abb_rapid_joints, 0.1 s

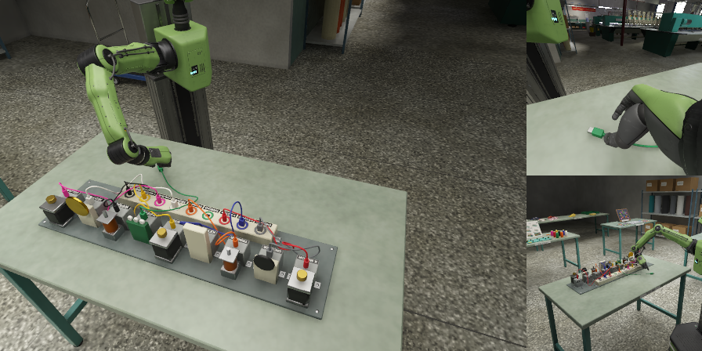R joints -55 133 78 78 81, 395 -358 62, -50 9 -86, 21 98 -2, 17, tips 15 24 125, 15 69 125, 7 44 74, -10 40 66. Torso joints 558. Base. Camera 1342 -663 796, -58 49 -66, 65 76 -1
MoveAbsJ [-54.8,133.3,77.9,77.7,80.9], vmax, fine, tool0;
g_MoveTo 17.2;
Set_thumb [15.2,24.5,124.5];
Set_index [15.0,69.5,125.3];
Set_middle [6.7,43.8,74.0];
Set_ring [-9.7,40.0,65.8];
Set_torso [558.0];
Set_base [0.0,0.0,0.0];

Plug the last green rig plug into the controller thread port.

MoveAbsJ [-56.0,132.6,79.0,76.8,80.2], vmax, fine, tool0;
Set_thumb [14.9,23.7,124.0];
Set_index [15.3,69.1,124.9];
Set_middle [6.7,43.5,73.8];
Set_ring [-9.7,40.2,65.4];
Set_base [-0.1,0.0,0.0];
